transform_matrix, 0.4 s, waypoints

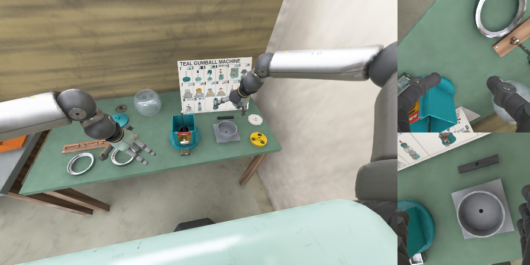R 664 -276 188, 38 10 -92, -26 -94 -22, 126, tips 0 -76 144, 23 74 147, 0 74 147, -23 75 146. L 513 209 188, 34 -2 -94, 68 70 23, 55, tips 0 38 145, 23 -103 129, 0 -35 146, -23 -102 129. Base. Camera 126 -13 728, 59 -10 -80, -17 -99 0
right matrix: 0.886 -0.261 0.383 0.664 -0.323 -0.941 0.104 -0.276 0.334 -0.216 -0.918 0.188; gripper: 0.126; thumb: 0.000 -0.076 0.144; index: 0.023 0.074 0.147; middle: 0.000 0.074 0.147; ring: -0.023 0.075 0.146
left matrix: -0.652 0.677 0.341 0.513 0.715 0.699 -0.022 0.209 -0.253 0.229 -0.940 0.188; gripper: 0.055; thumb: 0.000 0.038 0.145; index: 0.023 -0.103 0.129; middle: 0.000 -0.035 0.146; ring: -0.023 -0.102 0.129
base: 0.000 0.000 0.000

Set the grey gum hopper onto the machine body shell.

right matrix: 0.824 -0.069 0.562 0.627 -0.057 -0.998 -0.038 -0.271 0.564 -0.001 -0.826 0.061; thumb: 0.000 -0.076 0.145; index: 0.023 0.075 0.146; middle: 0.000 0.075 0.146
left matrix: -0.652 0.677 0.341 0.513 0.715 0.699 -0.022 0.209 -0.253 0.230 -0.940 0.188; thumb: 0.000 0.037 0.145; index: 0.023 -0.102 0.130
